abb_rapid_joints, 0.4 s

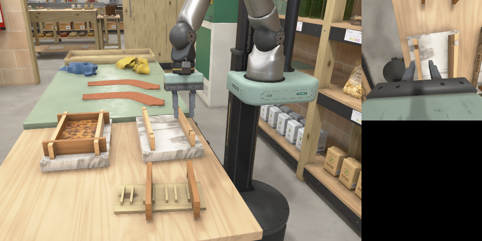R joints 65 31 9 112 4 32 -59, 332 -399 107, 15 -1 -99, -3 -100 0, 36. Torso joints 495. Camera 1165 -585 443, -90 19 -39, 20 98 1
MoveAbsJ [64.5,31.1,9.2,112.1,4.4,32.1,-58.7], vmax, fine, tool0;
g_MoveTo 35.6;
Set_torso [495.0];

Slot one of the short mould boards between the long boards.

MoveAbsJ [54.3,38.0,6.7,98.0,3.3,37.9,-47.9], vmax, fine, tool0;
